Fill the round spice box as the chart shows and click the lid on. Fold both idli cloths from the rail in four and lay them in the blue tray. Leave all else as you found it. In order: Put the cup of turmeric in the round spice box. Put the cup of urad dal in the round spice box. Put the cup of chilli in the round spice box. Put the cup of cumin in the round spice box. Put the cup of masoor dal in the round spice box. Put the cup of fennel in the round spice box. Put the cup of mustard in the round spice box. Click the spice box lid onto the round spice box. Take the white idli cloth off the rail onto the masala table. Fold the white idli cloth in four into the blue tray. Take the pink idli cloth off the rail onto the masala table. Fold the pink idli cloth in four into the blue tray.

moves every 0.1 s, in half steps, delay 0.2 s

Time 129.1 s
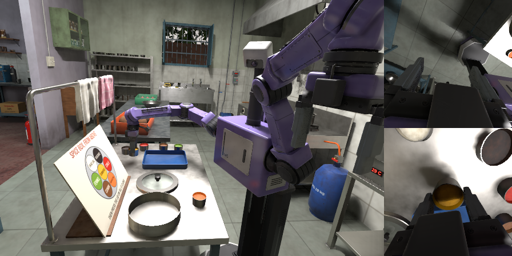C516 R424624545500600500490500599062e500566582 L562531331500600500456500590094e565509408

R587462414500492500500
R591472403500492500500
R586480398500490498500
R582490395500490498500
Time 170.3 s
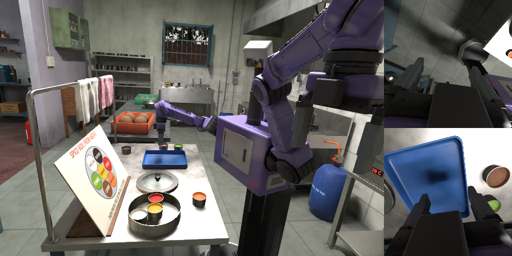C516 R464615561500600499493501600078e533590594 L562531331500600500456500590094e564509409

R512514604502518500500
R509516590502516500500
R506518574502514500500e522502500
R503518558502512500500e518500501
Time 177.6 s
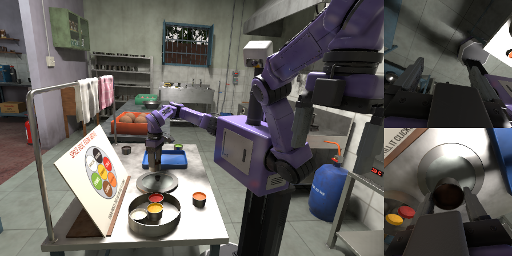C516 R468614480500600501529499596061e484563564 L562531331500600500456500590094e564509409

R547502373498510500500e461478381
R549502373498510502500e470476375
R549504375498510502500e478480376
R548504377498508500500e487482376
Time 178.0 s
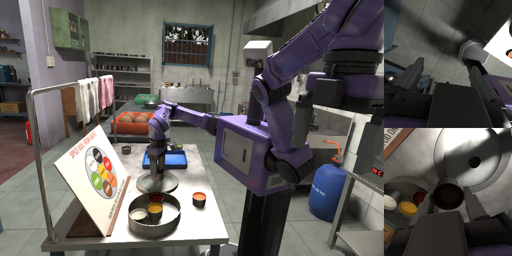C516 R474614460501600501533499594061e476558546 L562531331500600500456500590094e564509409

R547504385498508500500e494488383
R544504392498508500500e501490390
R540506401e507494397
R533506408498506500500e513486410
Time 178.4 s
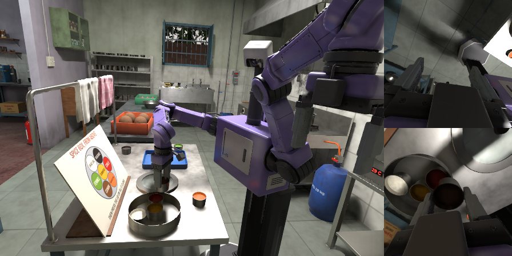C516 R481615443500600501537499593061e473555526 L562531331500600500456500590094e564509409

R529510419e519480417
R527512428
R522516437
R520518445
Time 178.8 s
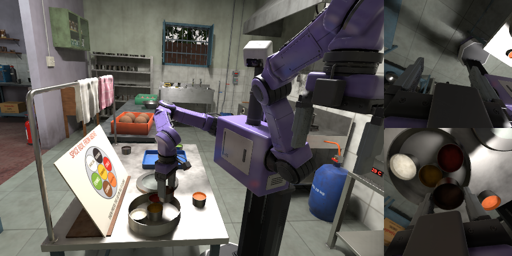C516 R488616429501600501540499592061e475553511 L562531331500600500456500590094e564509409

R516516454
R513514463
R510508476
Re502506489
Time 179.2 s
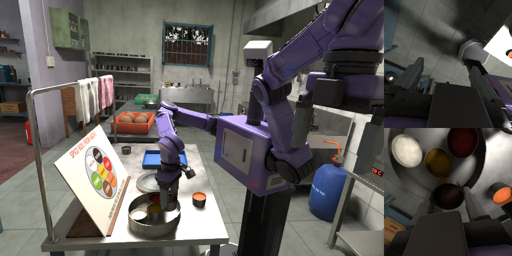C516 R491619420501600501540499591061e478552501 L562531331500600500456500590094e564509409

hold
R500500498
hold
hold
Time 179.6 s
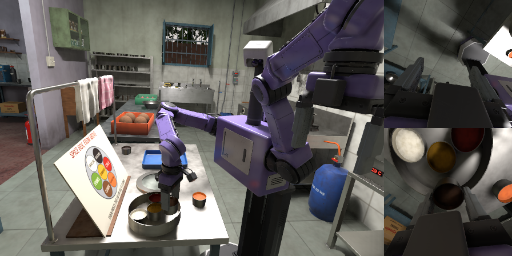C516 R493620416501600500541499591061e478553498 L562531331500600500456500590094e564509409

R500502500
R500506500498500502500
R498512500
R498514500
R498516500
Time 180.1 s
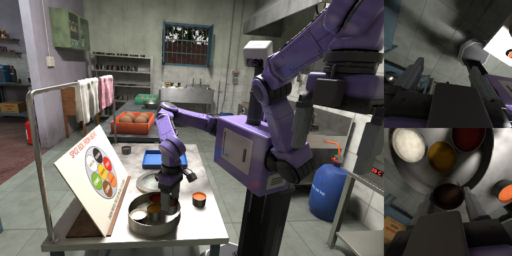C516 R492621416500600500541500591061e478554498 L562531331500600500456500590094e564509409

R500516500
R500516500
R500514500
R500514500e497514496
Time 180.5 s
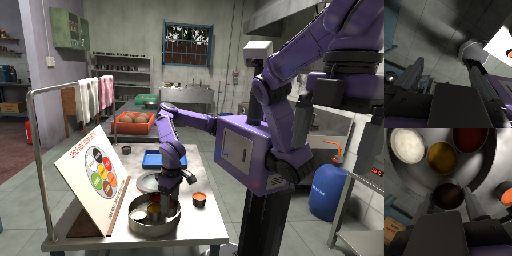C516 R492623416500600500541501591061e478554498 L562531331500600500456500590094e564509409

R500514500
R500514500
R500514500
R500516502
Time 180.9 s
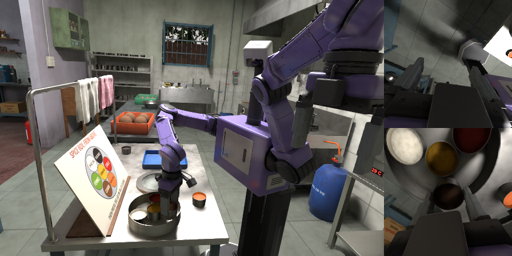C516 R492625416500600500541500591061e478556498 L562531331500600500456500590094e564509409

R500516500
R500516500
R500516500
R500516500
